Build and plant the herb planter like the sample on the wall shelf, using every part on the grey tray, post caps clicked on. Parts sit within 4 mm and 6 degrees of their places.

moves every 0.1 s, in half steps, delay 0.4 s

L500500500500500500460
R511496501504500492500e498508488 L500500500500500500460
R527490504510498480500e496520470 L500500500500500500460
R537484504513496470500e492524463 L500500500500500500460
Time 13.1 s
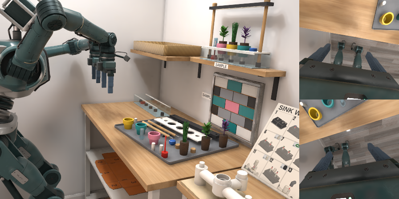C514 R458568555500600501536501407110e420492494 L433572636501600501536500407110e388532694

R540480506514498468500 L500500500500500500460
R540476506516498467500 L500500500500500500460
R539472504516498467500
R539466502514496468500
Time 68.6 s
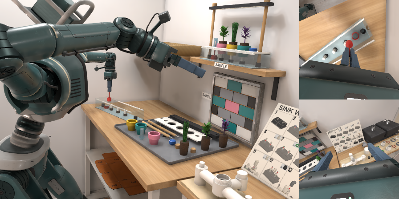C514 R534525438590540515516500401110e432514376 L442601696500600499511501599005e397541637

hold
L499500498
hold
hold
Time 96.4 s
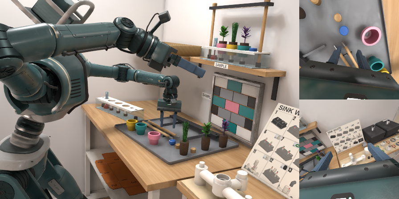C514 R534525438590540515516500401110e432514377 L532612567500600500401499512047e471557614

L501506497
hold
hold
hold
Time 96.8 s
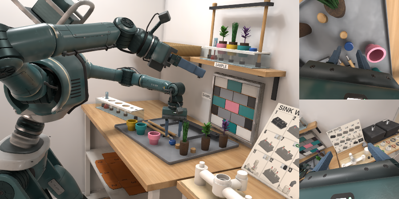C514 R534525438590540515516500401110e432514377 L536618558500600500400500509047e478560604

L501518502
L499536503
L499540503
L500532500
L499518498
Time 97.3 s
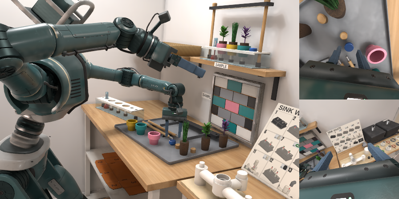C514 R534525438590540515516500401110e432514377 L537618558500600500400500509047e478560604

hold
hold
L500500500500500500479
hold
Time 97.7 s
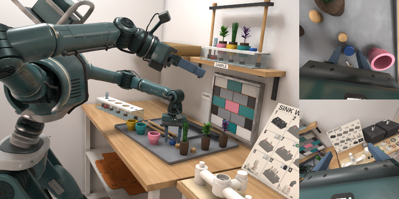C514 R534525438590540515516500401110e432514377 L536626558500600500400500509047e477564603

hold
hold
hold
hold
hold
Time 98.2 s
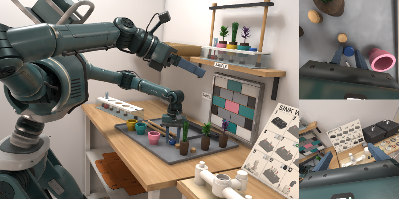C514 R534525438590540515516500401110e432514377 L536626558500600500400500509033e477564603

hold
L499480503
L497460509
L487448530
L475448551
L465452571e457470561
L456462582e443472568
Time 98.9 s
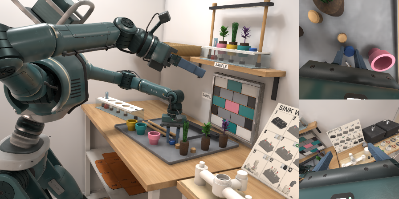C514 R534525438590540515516500401110e432514377 L536625558500600500400500509031e477563604

L452472590
L450476591
L449482593
L447484594
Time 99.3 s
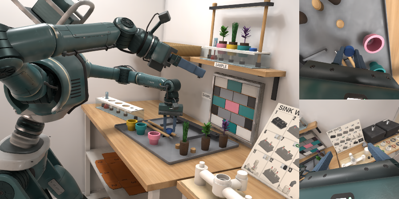C514 R534526438590540515516500401110e432514377 L531614568501600500400501509031e471558613

L448486591
L448488591
L448488591
L447490594
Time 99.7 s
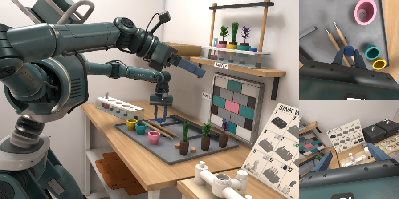C514 R534525438590540515516500401110e432514377 L520609587500600500400500509031e456554626

L447490594
L447492592
L447492592
L447492594
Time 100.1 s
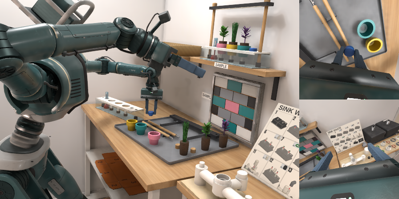C514 R534525438590540515516500401110e432514377 L509606607500600500400500509031e439551635

L447494594
L448498589
L453504579502500499500
L462512568
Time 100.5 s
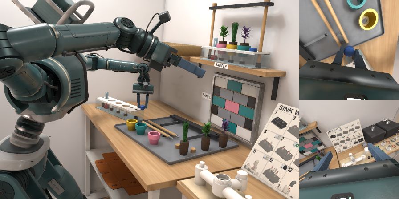C514 R534525438590540515516500401110e432514377 L497604627500600499400500509031e423547639

L475522544
L487526525
L495516510
hold
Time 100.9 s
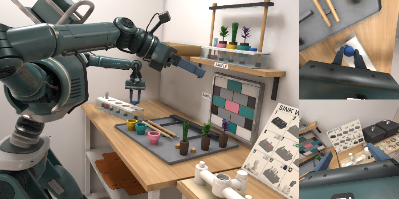C514 R534525438590540515516500401110e432514377 L486604645500600500400500509031e411544639

hold
hold
hold
hold
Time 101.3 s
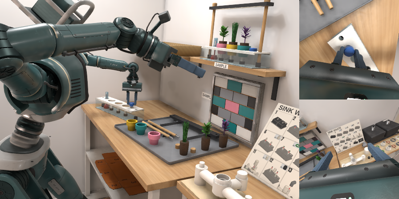C514 R534525438590540515516500401110e432514377 L482608652500600500400500509031e409543639

hold
L503508501
L505516503
L504518501
L502516499
L500510500
L500506500
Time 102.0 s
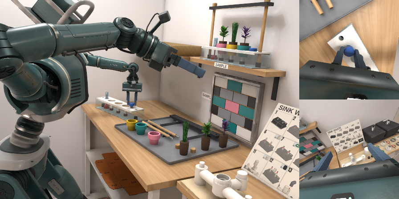C514 R534525438590540515516500401110e432514377 L482609652500600500400500509031e409543639

L500506500
L500506500
L500504500
hold
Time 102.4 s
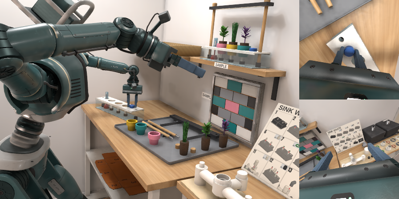C514 R534525438590540515516500401110e432514377 L483612652500600500400500509031e410544639

hold
L500502500500500500510
hold
hold
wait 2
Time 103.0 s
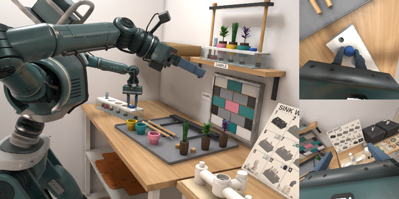C514 R534525438590540515516500401110e432514377 L483612652500600500400500509031e410544639

hold
L500482500
L503464495500500500532
L511462469
L519474439
L528488415
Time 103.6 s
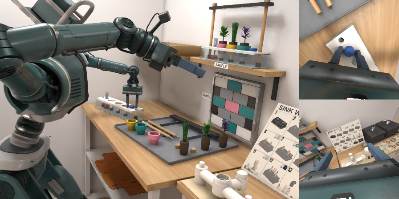C514 R534525438590540515516500401110e432514377 L483613652500600500400500509041e410544639

L531500403
L533506398
L533508398
Re500500500 L533508398e556512496
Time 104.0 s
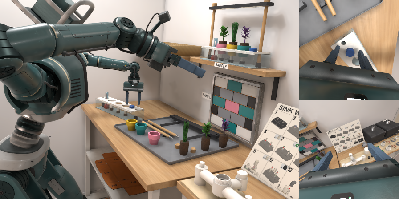C514 R534525438590540515516500401110e432514377 L486606643500600500400500509066e412544639

L532506401
L534502400
L531504399
L533502398
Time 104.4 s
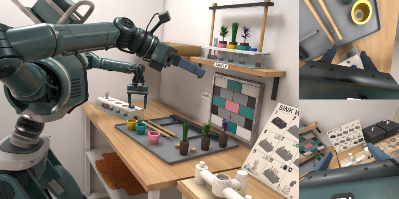C514 R534525438590540515516500401110e432514377 L492607624500600500400500509073e419547639

L533500398
L534498400
L534496400e582508462
L534496400
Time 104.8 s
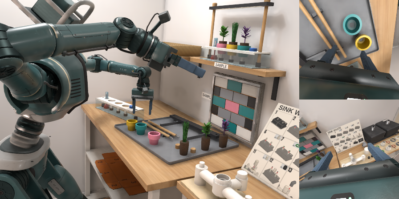C514 R534525438590540515516500401110e432514377 L500608603500600500400500509073e433550637

L533498403498500501500
L528504413
L524510427
L515518451
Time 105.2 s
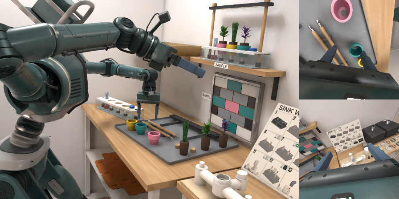C514 R534525438590540515516500401110e432514377 L507607581500600501400500509073e450553630

L508524472
L502518489
hold
hold
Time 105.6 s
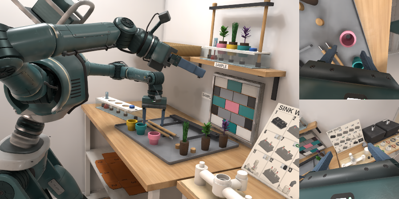C514 R534525438590540515516500401110e432514377 L514608562500600500400500509073e465556620

hold
hold
L502520499
L502540499
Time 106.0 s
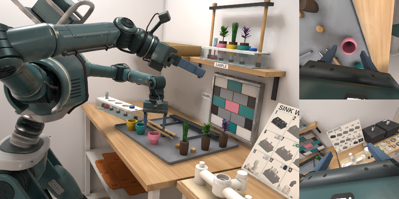C514 R534525438590540515516500401110e432514377 L515611559500600500400500509073e468557617

L500546500
L500536500
L500520500
L500506500
hold
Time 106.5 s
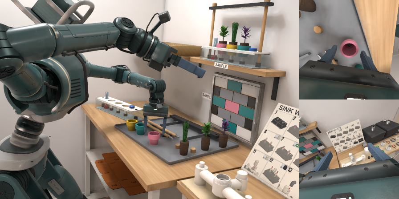C514 R534525438590540515516500401110e432514377 L515618559500600500400500509073e467560617

L500500500500500500479
hold
hold
hold
hold
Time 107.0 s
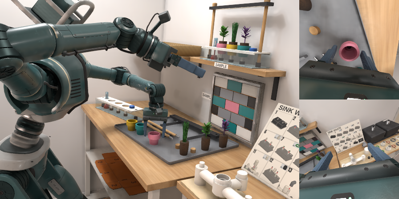C514 R534525438590540515516500401110e432514377 L515620559500600500400500510073e467561616

hold
L499480503
L495460510
L486446532500498500500
L475444553500496500500
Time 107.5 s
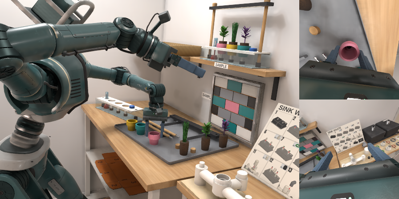C514 R534525438590540515516500401110e432514377 L515620559500600500400500510057e467561616

L468444574500496500500
L459452585501496502500e431464553
L455462591501494502500
L453470594500494500500
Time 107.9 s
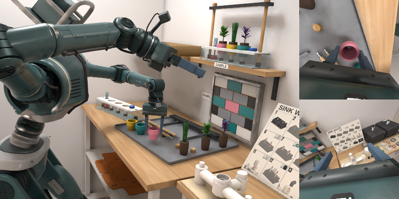C514 R534526438590540515516500401110e432514377 L513613562500600500400500509057e465558619

L454476596500494500500
L453480598501494502500
L451484599503494501500
L450488597502494499500
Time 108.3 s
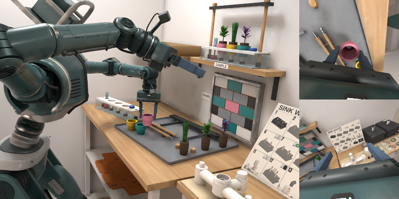C514 R534525438590540515516500401110e432514377 L504602581500600500400500505057e445550633

L452492596500494500500
L453494598
L451496599501496502500
L450496597502494499500
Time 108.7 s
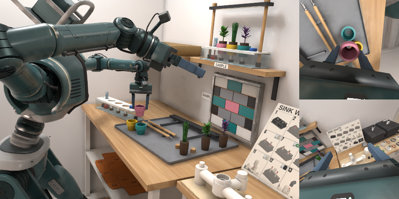C514 R534525438590540515516500401110e432514377 L493598602500600500400500500057e425547638

L451498599502494499500
L451500599500494500500
L451500599501494502500e449496492
L453500598502494499500
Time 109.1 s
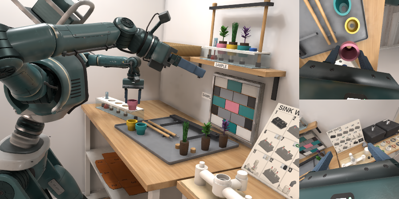C514 R534525438590540515516500401110e432514377 L482597623500600500400500497057e407543639

L453502598502494499500
L450504597
L453502598500496500500
L451502599500494500500
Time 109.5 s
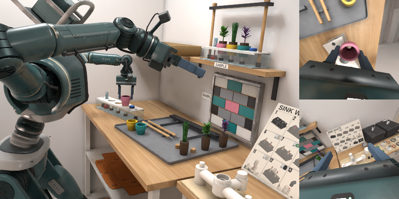C514 R534525438590540515516500401110e432514377 L473597641500600499400500493057e398541637

L453504598501494502500e500504500
L454506596503494501500e507506502
L460508587502494499500e515506506
L464510575
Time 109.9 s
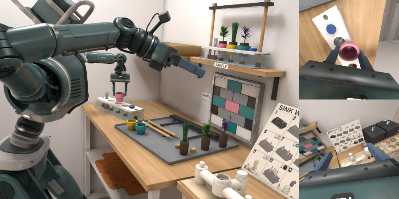C514 R534525438590540515516500401110e432514377 L462597663501600499401500489057e392540636

L476514554502496499500
L486518534
L495514516
hold
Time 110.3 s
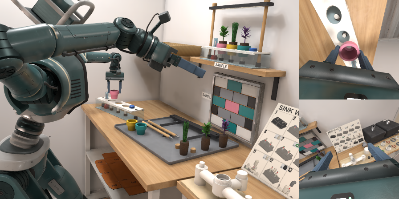C514 R534525438590540515516500401110e432514377 L452599683500600499401500485057e394541636

hold
hold
hold
L501506497
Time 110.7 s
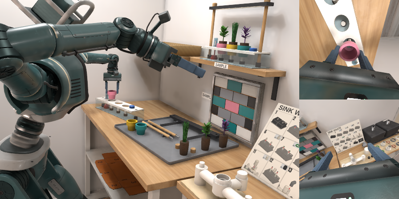C514 R534525438590540515516500401110e432514377 L448602691500600500401500483057e396541637

L501514496
L501518496
L499516498
L500520500
L500524500
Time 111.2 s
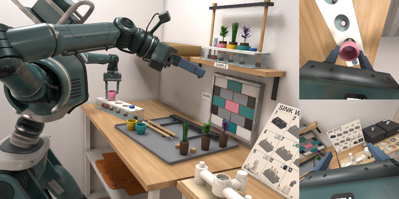C514 R534525438590540515516500401110e432514377 L448603691500600500401501483057e396541637

L500528500
L500526500
L500520500
L500512500
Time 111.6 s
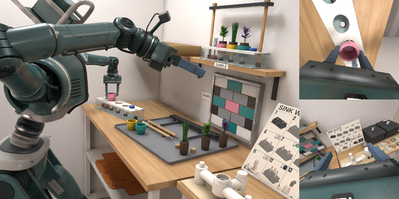C514 R534525438590540515516500401110e432514377 L448607690500600500401500483057e397541637

hold
hold
L500500500498500501510
L500500500498500501509
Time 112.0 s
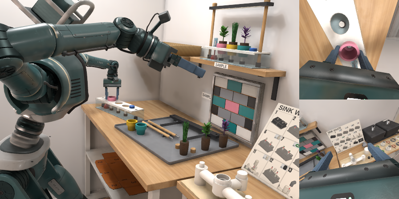C514 R534525438590540515516500401110e432514377 L448612690500600500401500483057e397542637

hold
hold
hold
hold
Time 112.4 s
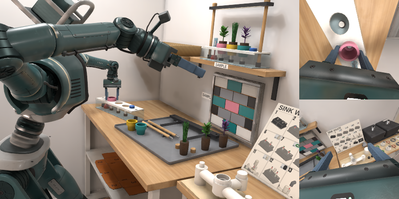C514 R534525438590540515516500401110e432514377 L448612690500600500401500483063e398542637

L500482500
L503462497502500499507
L512454473502502499500
L522460446500506500500e475496494
L531476424498508501500e474498492
L539492409500508500500e479502494
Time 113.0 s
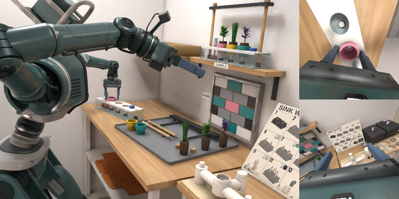C514 R534525438590540515516500401110e432514377 L448609691500600500401500483066e397541637

L541502402500508500500e486500496
L540506400498508501500
L541508402498508501500
L543506401500508500500
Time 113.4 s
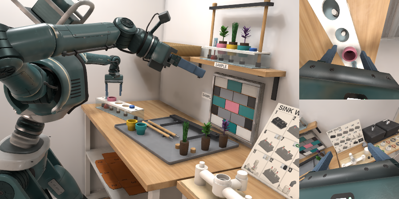C514 R534526438590540515516500401110e432514377 L453603680500600500401500487073e393541636

L543504401500508500500
L541504402498506501500
L543504401498508501500
L541502402498508501500
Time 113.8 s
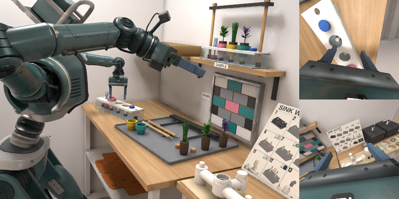C514 R534525438590540515516500401110e432514377 L463604657500600500400500493073e392540636

L541502402498508501500
L541502402499508498500
L543504401499508498500
L540504406500508500500
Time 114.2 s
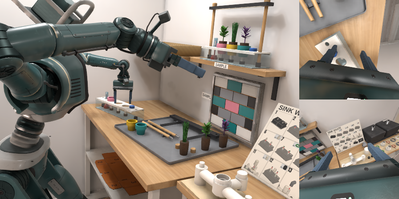C514 R534525438590540515516500401110e432514377 L471604638500600501400500498073e397541637

L536512414498508501500
L529520429498508501500
L518526454
L511526477
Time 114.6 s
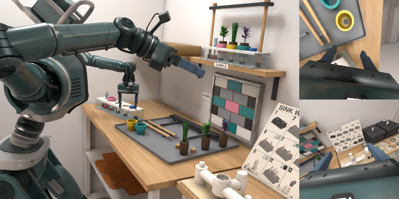C514 R534525438590540515516500401110e432514377 L480605617501600501400501504073e409543639

L506518492
hold
hold
hold
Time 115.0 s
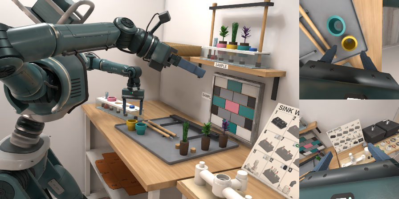C514 R534525438590540515516500401110e432514377 L487608602500600500400500509073e422547639

hold
L496522501
L492544501
L494548500
L498538501
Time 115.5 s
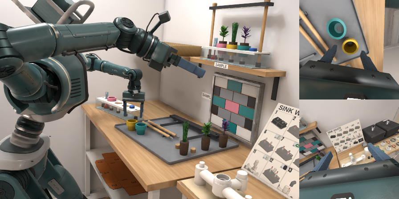C514 R534525438590540515516500401110e432514377 L487611601500600500400500509073e423548639

L500522500
hold
hold
L500500500500500500479
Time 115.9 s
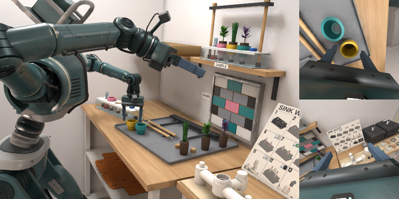C514 R534525438590540515516500401110e432514377 L486618602500600500400500509073e423549639

hold
hold
hold
hold
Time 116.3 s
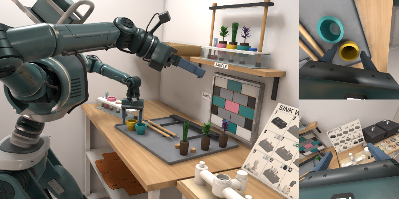C514 R534525438590540515516500401110e432514377 L486620602500600500400500509072e423550638

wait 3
L497480505
L494460513
L482448535
L471446558
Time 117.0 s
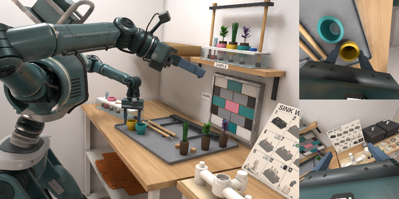C514 R534525438590540515516500401110e432514377 L486620602500600500400500509057e423550638

L463448578
L461454591e423480498
L459462598e426486493
L460468602e440492491
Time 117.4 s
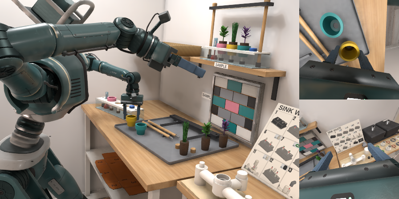C514 R534525438590540515516500401110e432514377 L484612607500600500400500509057e415545639

L463472603
L466478604
L469482608
L469486610
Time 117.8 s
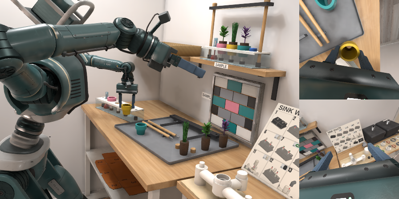C514 R534526438590540515516501401110e432514377 L476604623500600500400500509057e403542638

L471490609
L474496606
L478504598502502499500e512508504
L482512584
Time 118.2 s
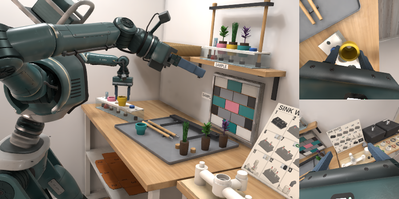C514 R534525438590540515516500401110e432514377 L468599646500600499400500509057e394541636

L490522558
L494526534
L498518513
hold
